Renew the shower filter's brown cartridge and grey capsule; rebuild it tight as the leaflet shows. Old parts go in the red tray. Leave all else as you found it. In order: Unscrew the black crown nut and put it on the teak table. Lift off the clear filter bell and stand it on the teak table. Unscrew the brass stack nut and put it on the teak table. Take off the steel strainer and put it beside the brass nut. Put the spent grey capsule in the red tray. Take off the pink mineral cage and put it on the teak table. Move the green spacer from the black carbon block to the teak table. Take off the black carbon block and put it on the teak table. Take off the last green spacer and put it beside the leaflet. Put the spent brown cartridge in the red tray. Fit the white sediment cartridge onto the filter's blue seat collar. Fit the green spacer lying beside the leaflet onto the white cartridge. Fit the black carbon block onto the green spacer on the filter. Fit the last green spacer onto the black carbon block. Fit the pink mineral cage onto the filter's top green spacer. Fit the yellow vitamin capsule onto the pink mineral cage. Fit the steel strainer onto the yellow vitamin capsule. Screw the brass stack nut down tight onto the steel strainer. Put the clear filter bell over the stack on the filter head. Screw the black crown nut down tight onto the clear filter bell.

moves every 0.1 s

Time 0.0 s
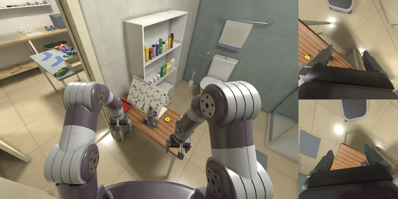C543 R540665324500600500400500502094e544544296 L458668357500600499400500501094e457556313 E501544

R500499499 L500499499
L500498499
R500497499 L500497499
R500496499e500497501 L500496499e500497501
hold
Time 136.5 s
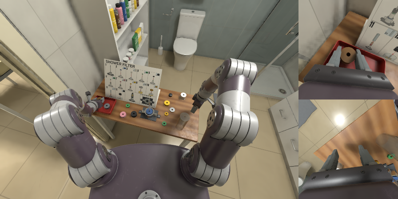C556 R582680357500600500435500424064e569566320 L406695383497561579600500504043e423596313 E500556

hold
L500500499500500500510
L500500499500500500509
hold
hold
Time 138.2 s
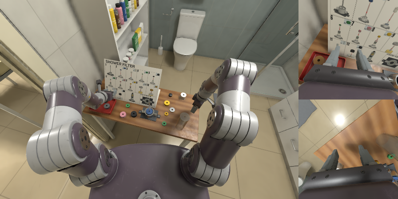C556 R582680357500600500435500424064e569566320 L439666381512562578599501484052e442569305 E500556

L553477496500511499500
L553476496500511499500
L552476497500510499500
L552476497500510499500
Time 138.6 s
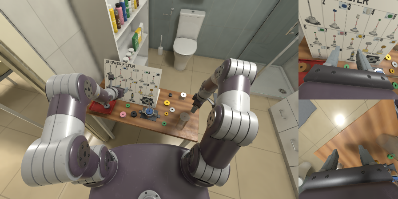C556 R582680357500600500435500424064e569566320 L458657381522562576596500472052e451561300 E500556

L552477496500511499500
L552477496500511500500
L552478496500510500500
L553478496500511499500
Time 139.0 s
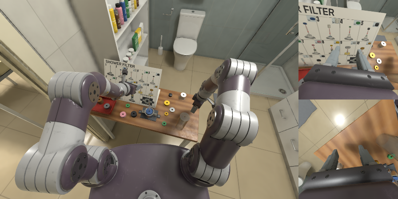C556 R582680357500600500435500424064e569566320 L483647380533562571590501457052e459556296 E500556

L554481497500512499500
L555484497500512499500
L555488498500513499512
L556492498501514499500
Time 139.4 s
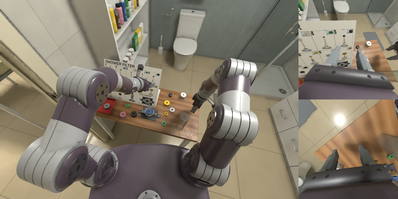C556 R582680357500600500435500424064e569566320 L503641379543562566583500445052e466553296 E500556

L556498499500513499500
L555504501500510499500
L552512503500508500500
L549520505501507500500
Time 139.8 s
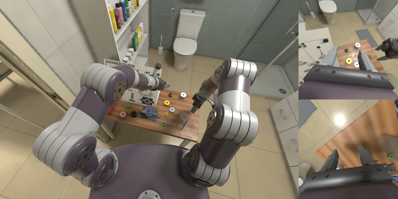C556 R582680357500600500435500424064e569566320 L529643380554562557572500431064e475558303 E500556

L545528506501507499500
L540535506500507499500
L536538507500507499500
L533540508501506499500
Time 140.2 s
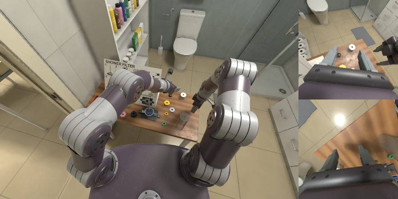C556 R581680357500600500435500424064e569566320 L547657384559562551565500424064e486572312 E500556

L533540508501506499500
L532541509501507499500
L530539509501506499500
L527537510
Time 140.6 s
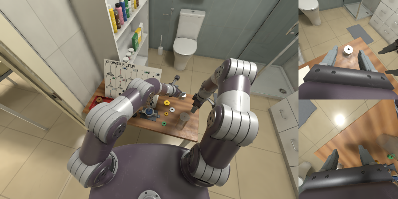C556 R581680357500600500435500424064e569566320 L560675388564562546558500419064e495590320 E500556

L522529510500501500500
L514519507
L507509503501500499500
L502503501
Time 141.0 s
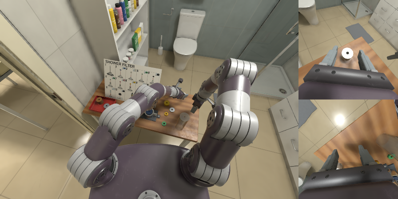C556 R581680356500600500435500424064e569566319 L567684391564562545557500418064e499602323 E500556

hold
hold
hold
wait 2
L498498498
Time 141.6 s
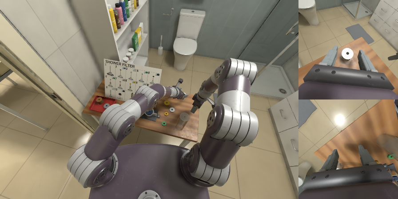C556 R581680356500600500435500424064e569566320 L567685392565561545557500418064e499603323 E500556

hold
hold
hold
L502504500
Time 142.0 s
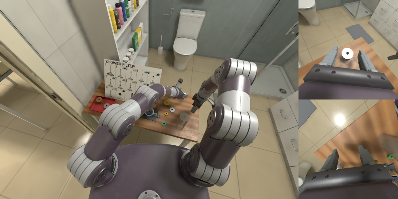C556 R581680356500600500435500424064e569566320 L567685391565561545557500418064e499603323 E500556

L505510502
L508517504
L508521505
L505520502
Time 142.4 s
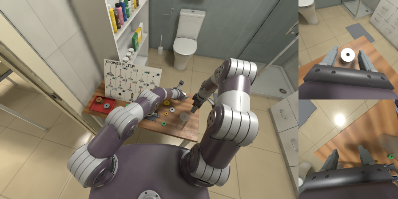C556 R581680356500600500435500424064e569566319 L571693393565562545557500418064e501611324 E500556

L502514500
L500506499
hold
hold
hold
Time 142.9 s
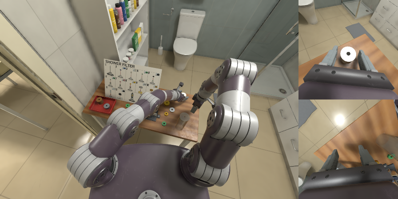C556 R581680356500600500435500424064e569566320 L571696394565561545557500418064e501616324 E500556

hold
L499499499500500500460
L499499499500500500460
L499499498500500500460
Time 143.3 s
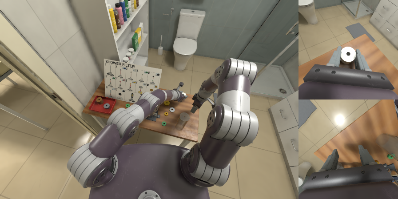C556 R581680356500600500435500424064e569566320 L571696394565562545557500418042e501616324 E500556

L498499498500500500490
L499496498500500500490
L499490499500500500490
L497479498
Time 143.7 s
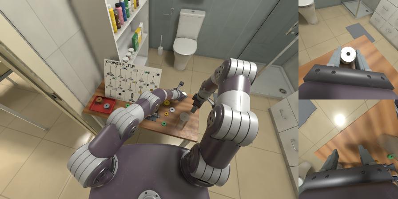C556 R581680356500600500435500424064e569566319 L571694393565562545557500418042e501614324 E500556

L492468495
L485461490
L475460484500499500500
L466463480500497500500
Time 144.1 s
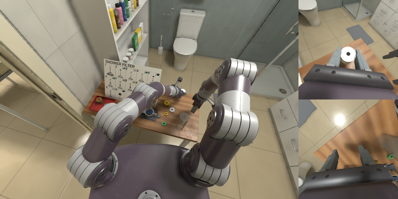C556 R581680356500600500435500424064e569566319 L563678389564561547559500419042e497598321 E500556

L462467478
Re500501500 L462470477499498501500e479456485
L462471478499497501500
L461470478499497500500
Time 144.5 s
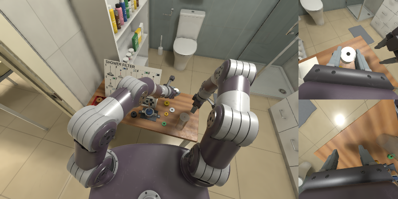C556 R581681357500600500435500424064e569567320 L547665380562561549562500422042e488579313 E500556

L461471478499498500500
L461470478500498500500
L461471478500497500500
L461470478
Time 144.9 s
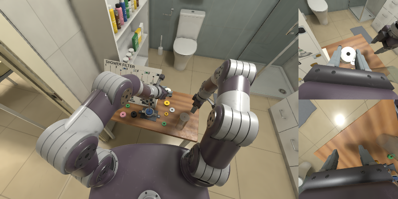C556 R582681357500600500435500424064e569567320 L531652371560561552565500424042e477565303 E500556

L462470478499498501500
L461472478499497501500
L460474477500497500500
L460480477500498500500
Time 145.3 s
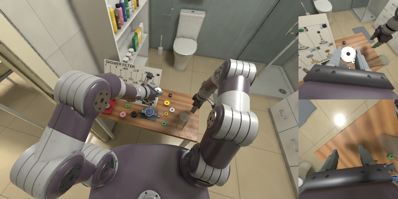C556 R582681357500600500435500424064e569567320 L514641362558561554568500427042e466552291 E500556

L462489478
L471499483
L483507491
L493510496
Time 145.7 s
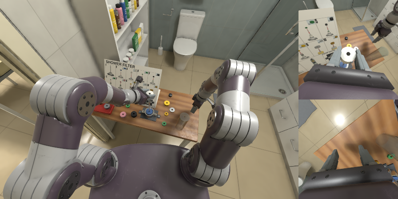C556 R582681357500600500436500424064e569567320 L504641356558561554568500427042e461549285 E500556

L497509498
L499506499
hold
hold
hold
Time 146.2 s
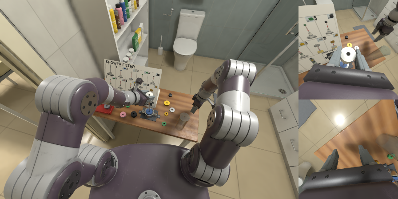C556 R582681357500600500435500424064e569567320 L504643356558561554568500427042e461550286 E500556

L500501498
L500503498
L500504499e502501505
Re500500500 L500504499e502499508
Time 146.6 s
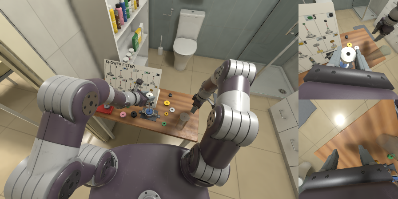C556 R582681357500600500435500424064e569567320 L504645356558561554568500427042e461551287 E500556

L500504499e502501507
Re500501499 L499505499e502501506
Re500500498 L499504499e502501507
L499504499e502501507
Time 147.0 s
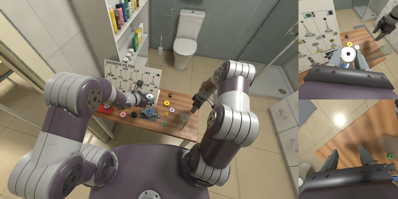C556 R582682357500600500435500424064e569568320 L504648356558561554568500427042e462552290 E500556

L499504499
L499504499
L500504499
L500504499
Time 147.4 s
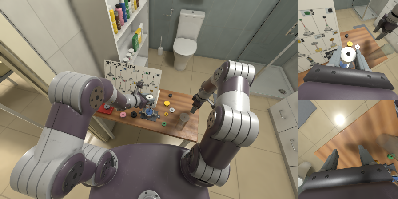C556 R582682357500600500435500424064e569568320 L505650356558561554568500427042e463553292 E500556

L499504499
L499504499
L500505499
L500505499
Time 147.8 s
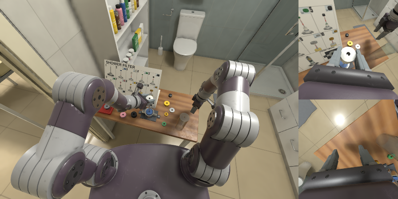C556 R582682357500600500435500424064e569568320 L505652356558561554568500427042e463555293 E500556

L500504499
L500504499
L500504499
L500505499
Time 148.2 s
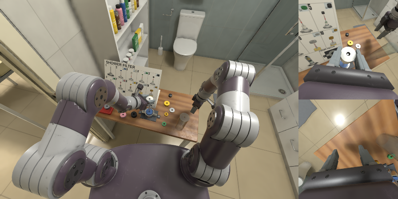C556 R582682357500600500435500424064e569568320 L505654356558561554568500427042e463556294 E500556

L500499499
hold
L500499499
hold
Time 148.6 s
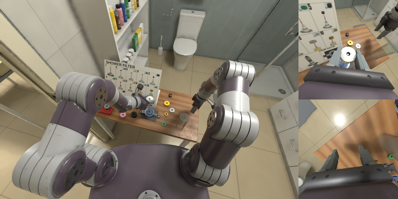C556 R582682357500600500436500424064e569568319 L505654356558561554568500427042e463556294 E500556

hold
hold
L499500499500502500500
L499501498500506500500
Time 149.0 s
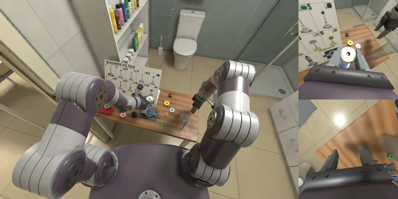C556 R582682357500600500435500424064e569568320 L504654356558561553568500426042e463556294 E500556

L499502497500510500500
L500500497500512500500
L501500497500508500500
L501500498500499500500
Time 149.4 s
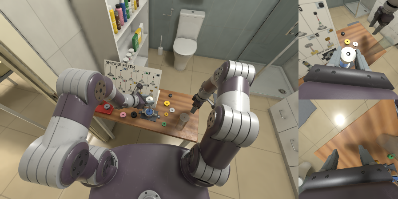C556 R582682357500600500435500424064e569568319 L505655355565561545557500418042e461556298 E500556

L500500500500492500500
L499499500500489500500
L499499501500488499500
L498500500500490499500
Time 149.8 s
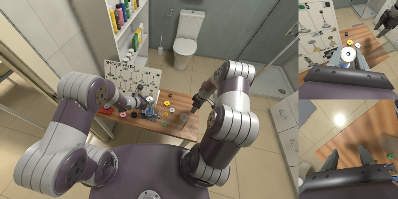C556 R582682357500600500435500424064e569568320 L504655356558561554568500427042e463557295 E500556

L498500499500494500500
L499500499500500500500
L500500499500504500500
L500500499500504500500
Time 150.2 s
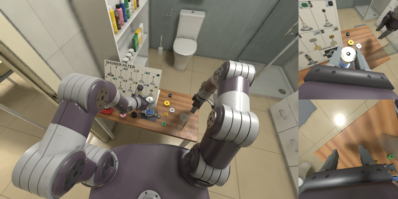C556 R582682357500600500435500424064e569568320 L504655356557561555569500428042e463557295 E500556

hold
hold
L499505498
L499512498
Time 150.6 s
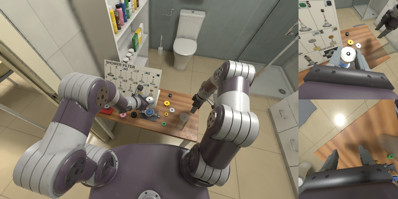C556 R582682357500600500435500424064e569568320 L504656356558561554568500427042e463558295 E500556

L499520499
L500525499
L500527499
L499527499
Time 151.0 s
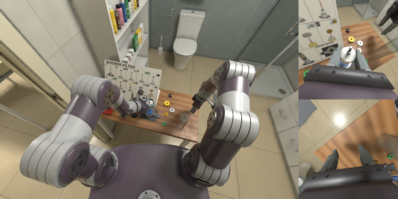C556 R582682357500600500435500424064e569568319 L504667356558561554568500427042e465566301 E500556

L499527499
L500528499
L500527499
L500525499
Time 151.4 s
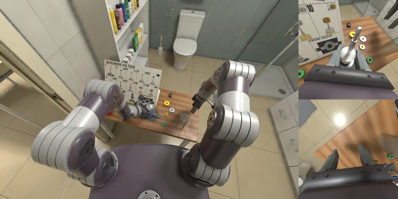C556 R582682357500600500435500424064e569568319 L504679356558561554568500427042e466576307 E500556

Re500500501 L500519499e500520501
L499512499
L499504499
hold
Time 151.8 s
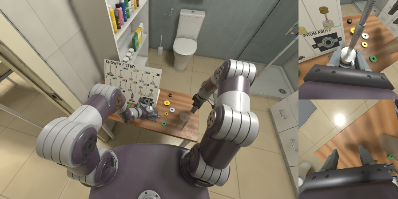C556 R582681357500600500435500424064e569567319 L504684356558561554568500427042e466581307 E500556

hold
L500500499500500500516
hold
hold
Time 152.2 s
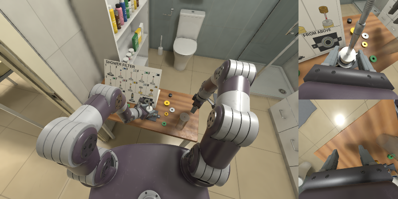C556 R582681357500600500435500424064e569567320 L504684356558561554568500427058e466581307 E500556

hold
L499498499
L496494496
L491489492
L483481486
